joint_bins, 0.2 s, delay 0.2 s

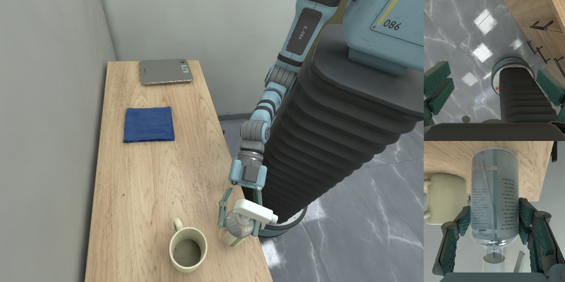R joints 5 0 86 28 -31 -32, 533 -157 878, 87 24 -44, -27 96 0, 65. L joints 64 0 44 0 -108 0, 552 211 1004, 0 0 -100, 0 -100 0, 120. Torso joints 422. Camera 716 -206 1374, -59 -18 -79, -44 89 13

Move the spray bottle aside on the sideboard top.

128 128 127 128 128 128 212 128 128 128 128 128 128 255 128
